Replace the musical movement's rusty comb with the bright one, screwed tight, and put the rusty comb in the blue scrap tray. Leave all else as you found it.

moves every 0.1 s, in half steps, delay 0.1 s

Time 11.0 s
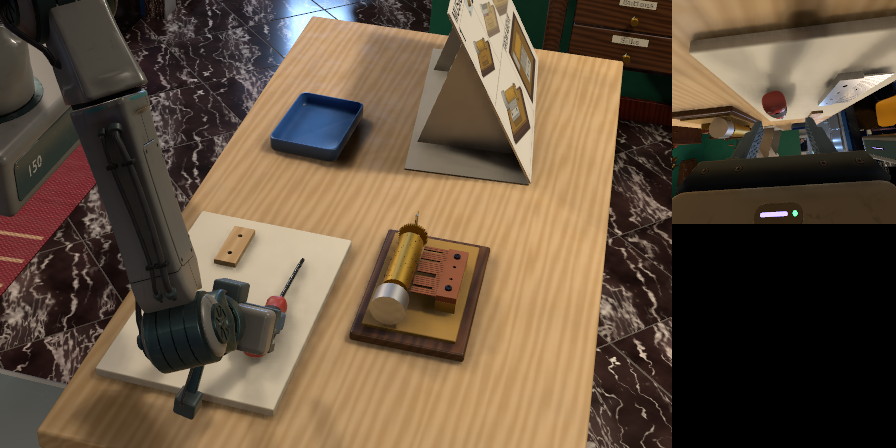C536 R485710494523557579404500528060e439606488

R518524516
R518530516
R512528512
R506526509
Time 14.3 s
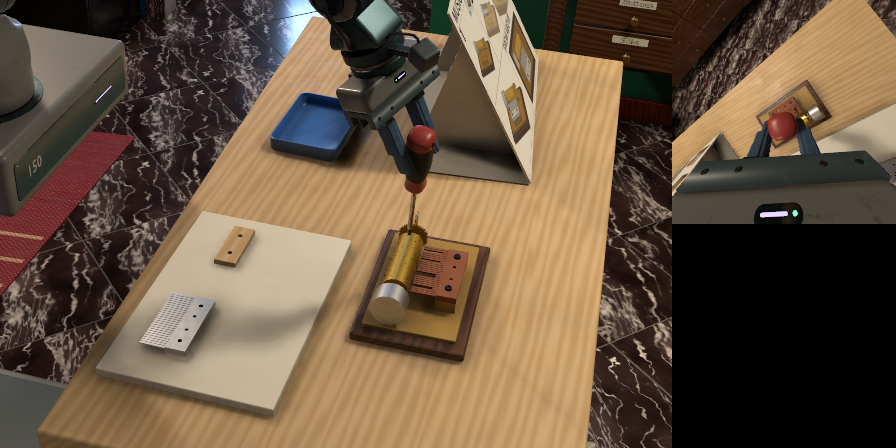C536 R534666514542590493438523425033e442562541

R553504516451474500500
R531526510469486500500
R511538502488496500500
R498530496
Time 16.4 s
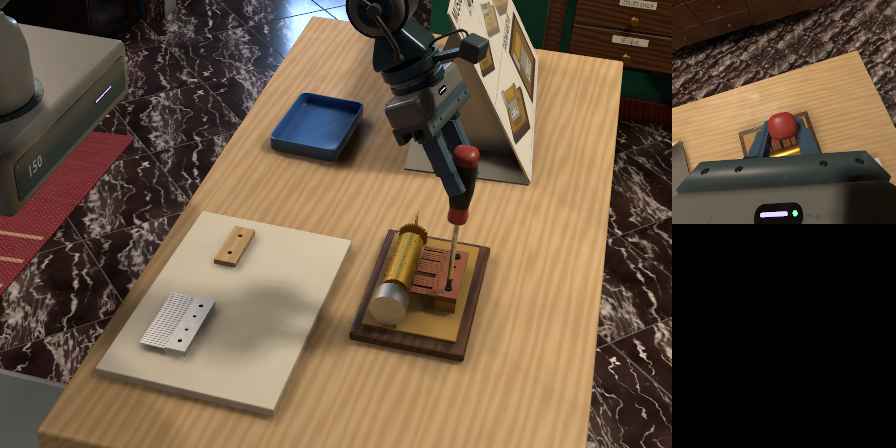C536 R546674513546585476454500411033e454569552

R499510502500484500500
R499510502499472502500
R500510500501464503500
R500510500501464503500
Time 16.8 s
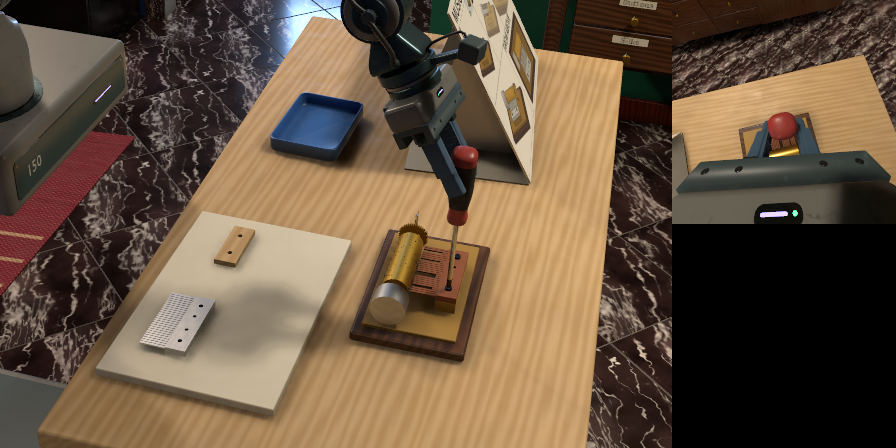C536 R545674513549585480463500407033e453569546

R499510502502464501500
R499510502499464502500
R501512503499462502500
R499512502499462502500
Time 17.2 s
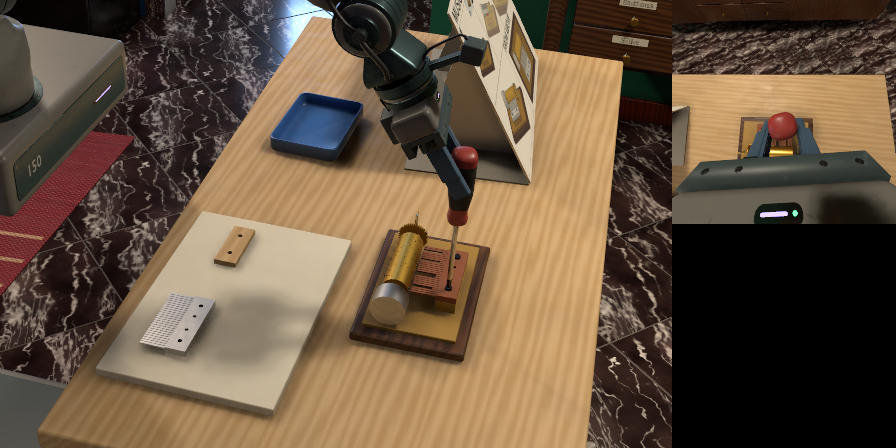C536 R545674513552585494489500401033e447570530

R499512502500464500500
R499512502502464501500
R501512503501464503500
R501512503499464502500
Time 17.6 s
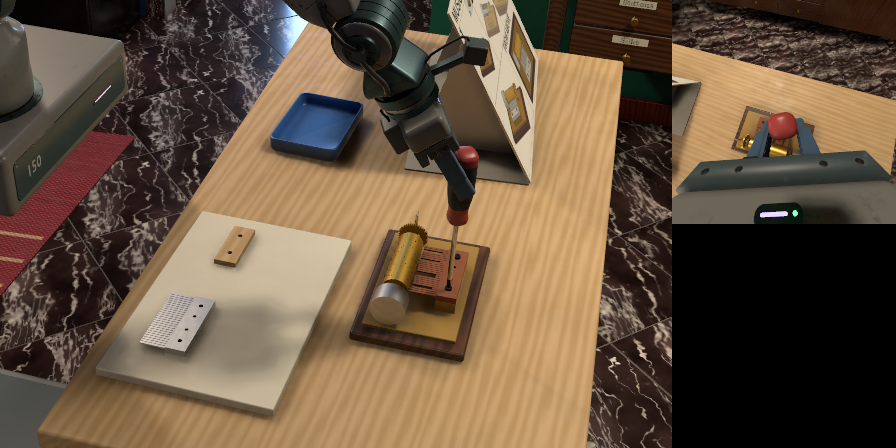C536 R545674513552585508516499401033e443575516

R499512502500462500500
R499512502502462501500
R499512502502464501500
R499510502500464500500
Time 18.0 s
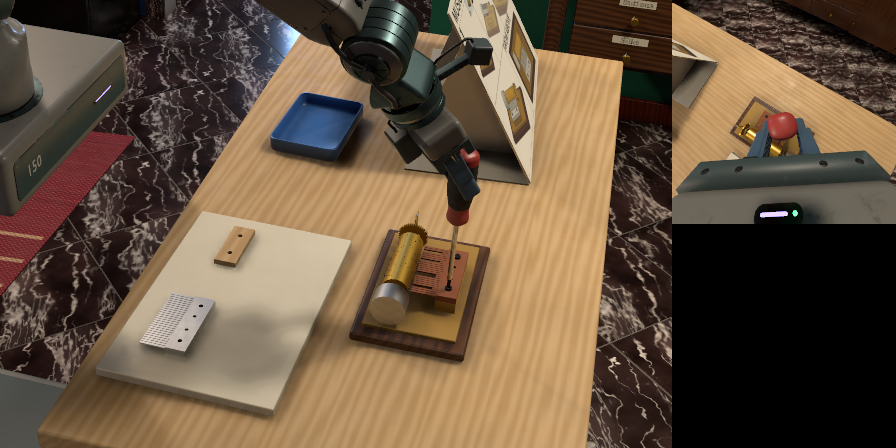C536 R545674513548585521541499409033e441582506

R498510503500464500500
R499512502500464500500
R499512502500462500500
R499512502500466500500
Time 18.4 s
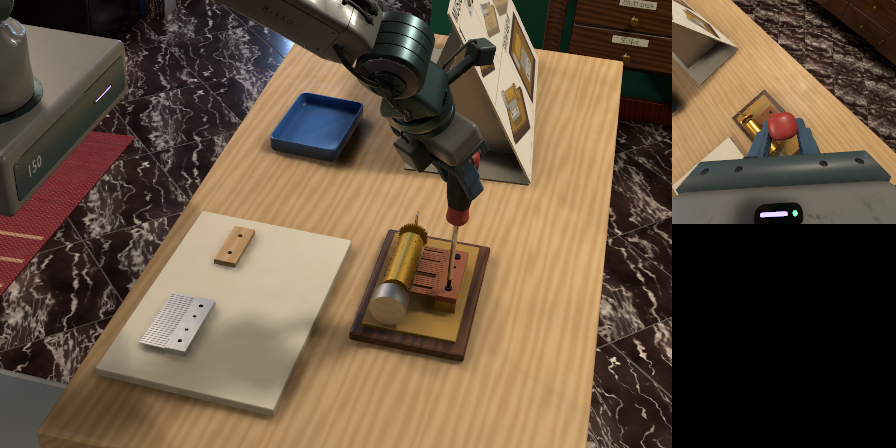C536 R545674514541585532563499423033e441589499

R500512500502478501500
hold
hold
hold
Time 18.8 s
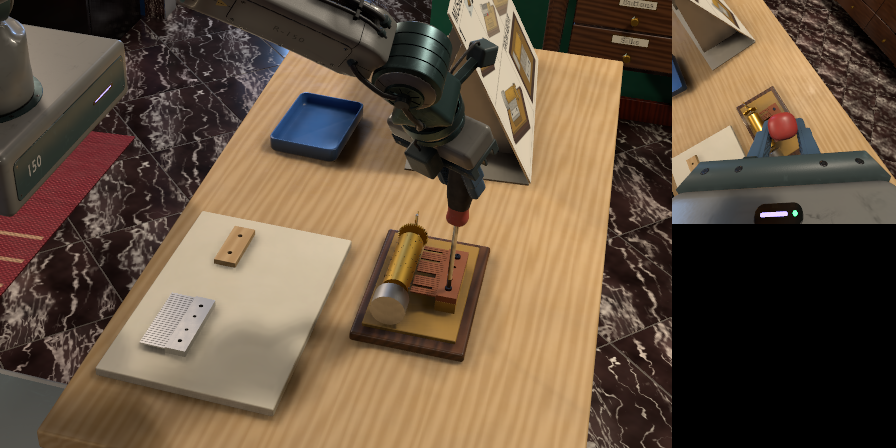C536 R545674513535585539575500434033e442594496

R501508503499506502500
R501502503499510502500
R501490503500508500500
R501478503499506502500
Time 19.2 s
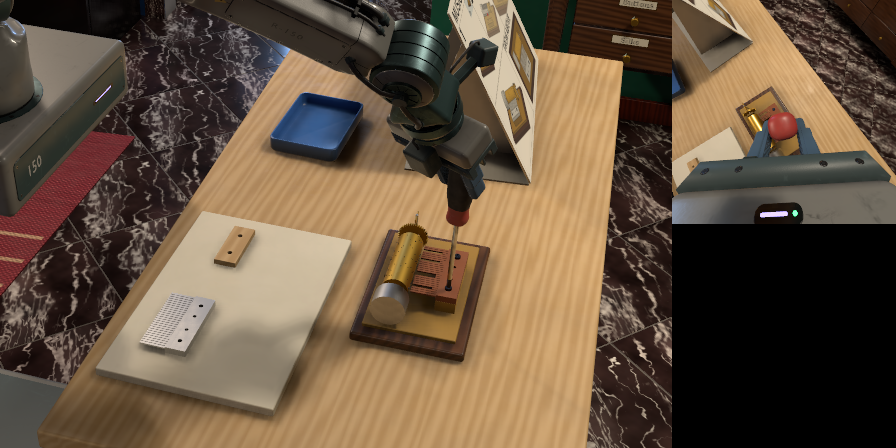C536 R545674513536585538573500431033e442593497

R500472507497518505500
R501480514496534510500
R502488523495550511500
R503498525493562512500
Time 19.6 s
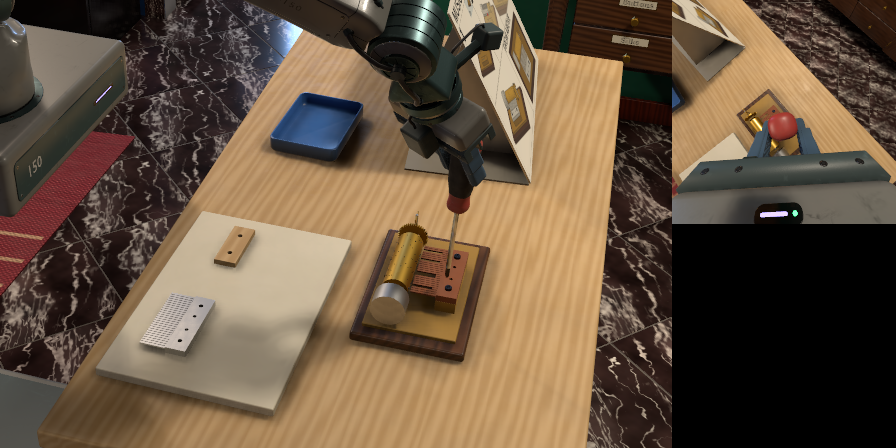C536 R545670515538587531562501422033e442586502

R502500527492568509500
R502498527492568505500
R501498524494570499500
R501498524496570495500
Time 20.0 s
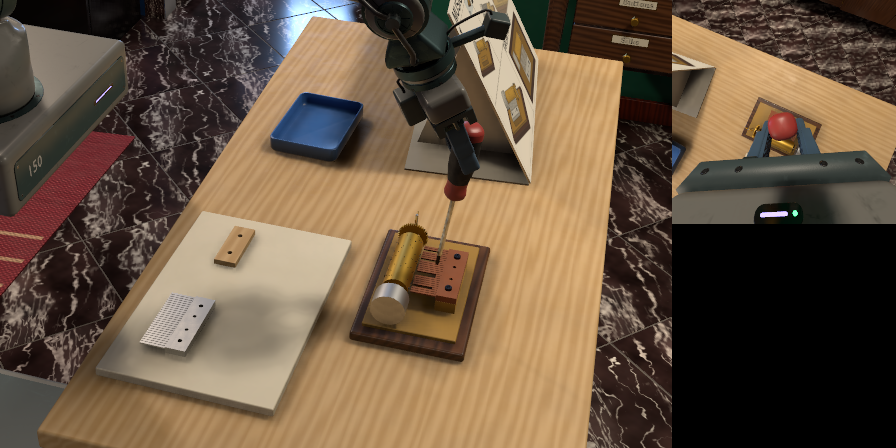C536 R546669521542590508519500402033e446573522

R502496527496568491500
R501496524496564488500
R502502520497550489500
R502510513498536492500
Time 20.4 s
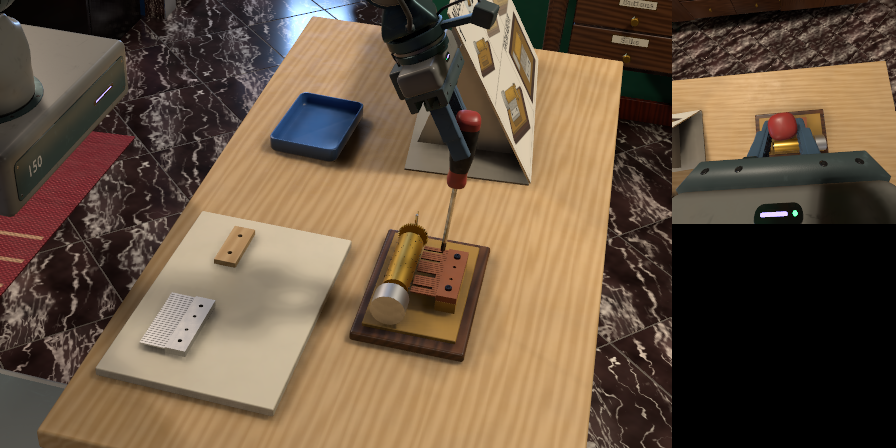C536 R546669526546588484469499405033e450566548

R500512504499520494500
R499506502
hold
hold
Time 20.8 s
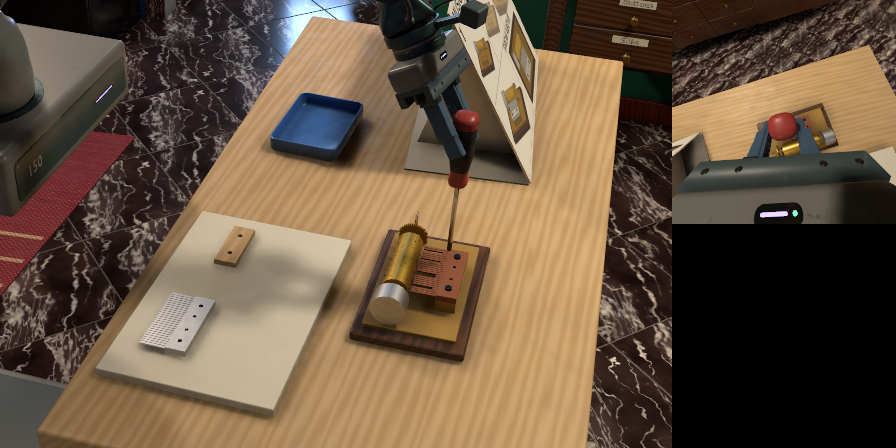C536 R547671528546585476454500411033e452567559

R508504510500496500500
R514504516500494500500
R513506510
R509508501500498500500
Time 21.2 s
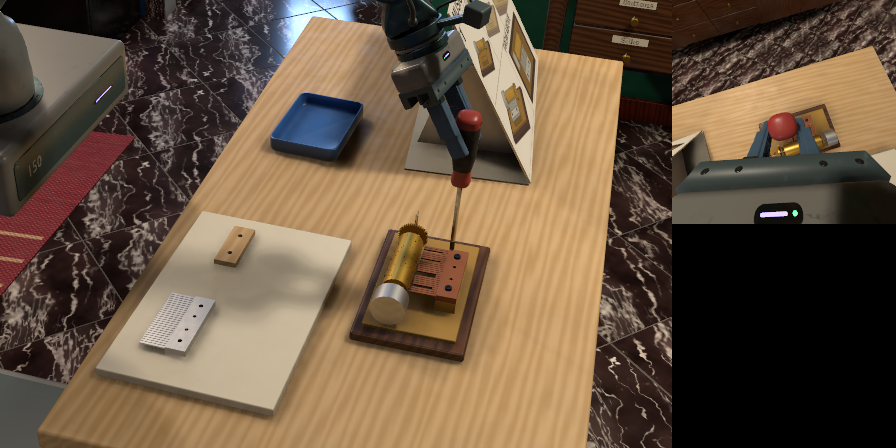C536 R548671530547585477456500410033e453568559

hold
hold
hold
R502502501
R503506502
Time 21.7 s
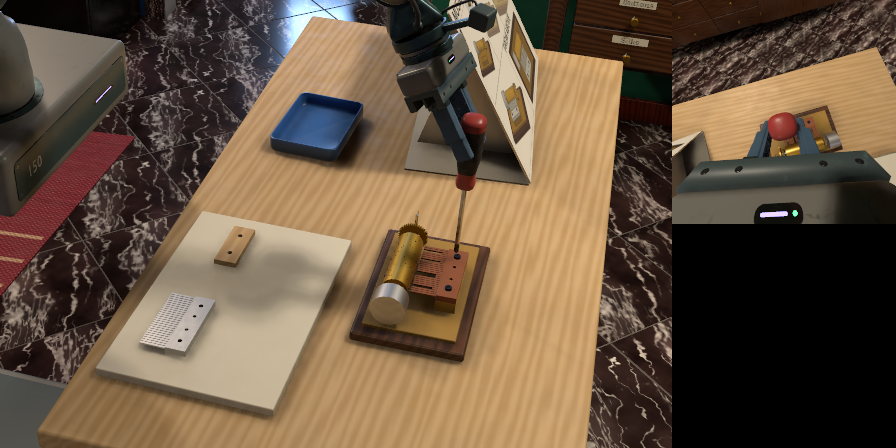C536 R549672530547585477456500410033e454569558

R504508500
R504508498
R499508497
R499510502500498500500
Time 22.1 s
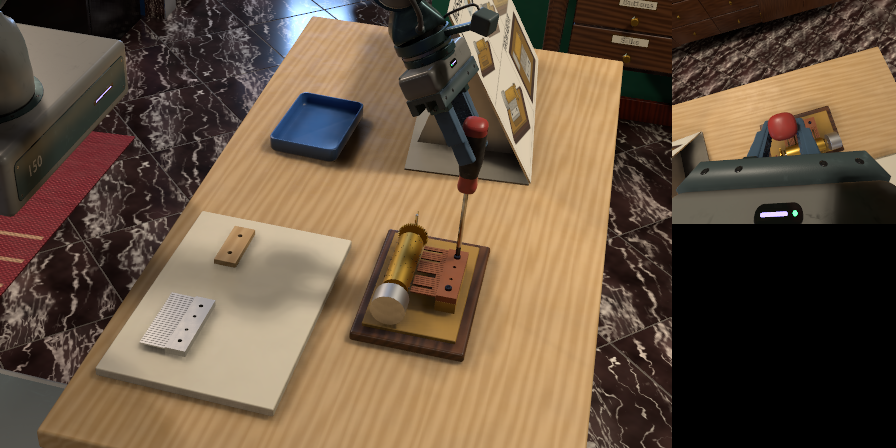C536 R550674530546586477456500410033e456570558

R499510502500486500500
R499510502500472500500
R500510500502464501500
R500510500502462501500
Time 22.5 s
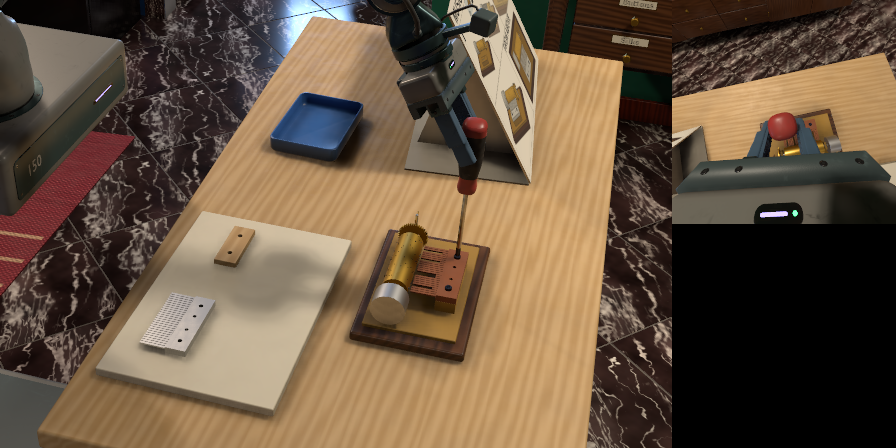C536 R550674530549585481466499406033e454569554

R499512502502464501500
R499512502500464500500
R501512503501464503500
R501512503501464503500
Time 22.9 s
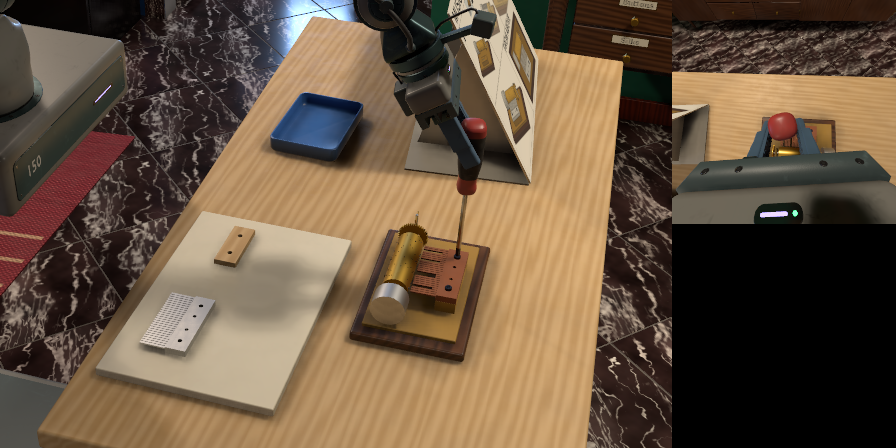C536 R550674530553585495492500400033e451570538

R499512502502464501500
R499512502502462501500e486536416
R501512503502462501500e488542420
R499512502502464501500e490542428
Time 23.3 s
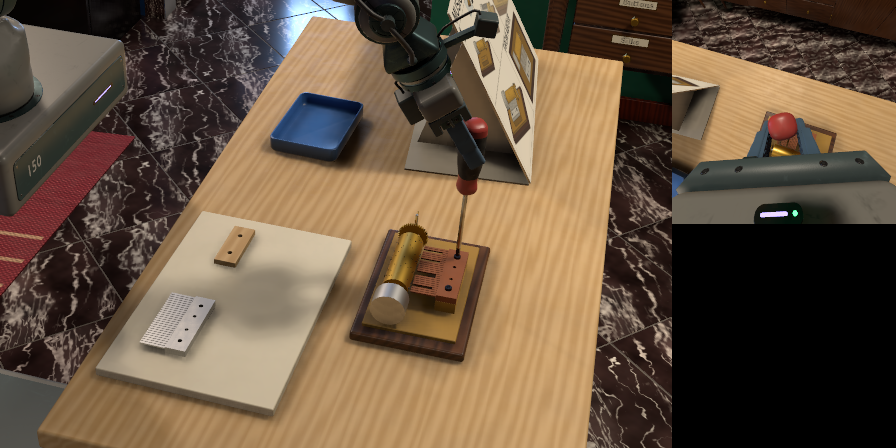C536 R550674530551585509518499402033e447575522

R498512503502464501500
R501512503502464501500
R501512503502464501500
R499512502503462499500
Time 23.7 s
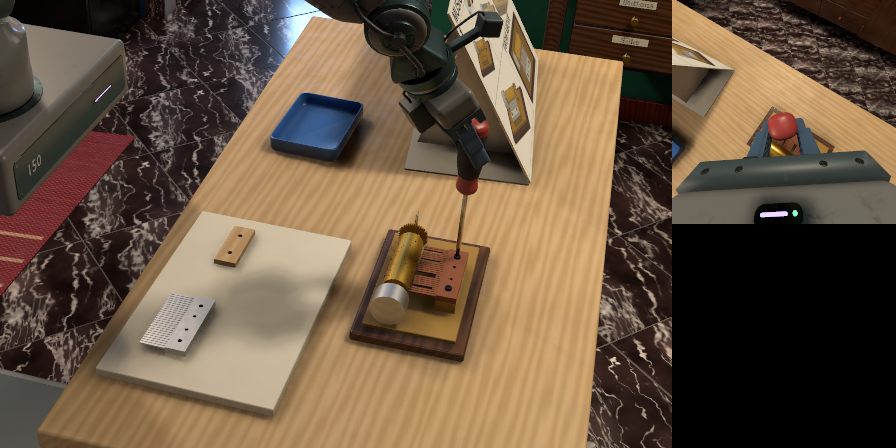C536 R550674530547586522543499410033e445583509

R499512502501462498500
R499512502503464499500
R501512503502464501500
R501512503500466500500
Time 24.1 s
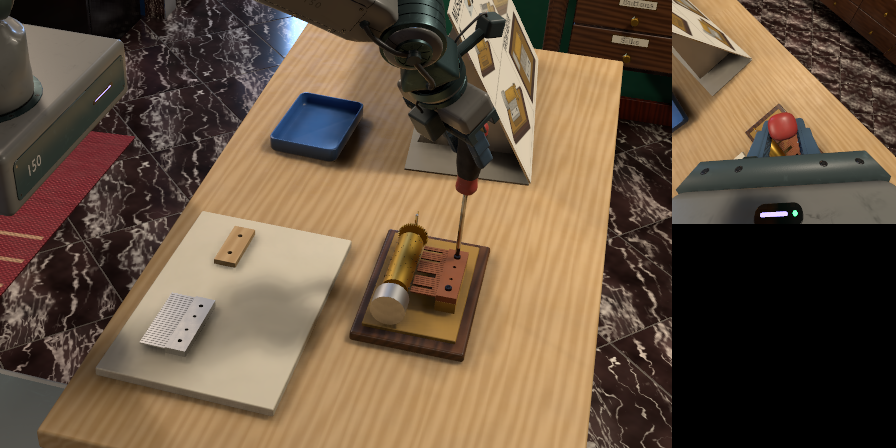C536 R550674530540585534565499424033e445592500

R499512502501478498500
hold
R501512503
hold
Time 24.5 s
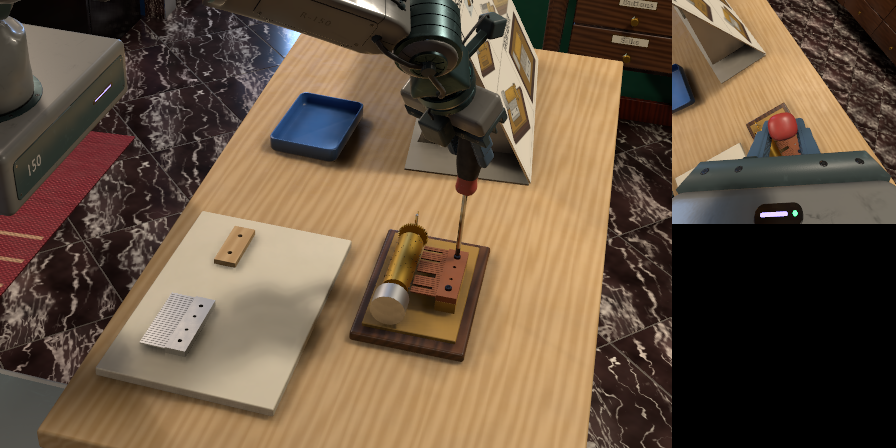C536 R549674530534585540577499436033e446597498

hold
R502508501500504500500
R502502501500510500500
R501490503
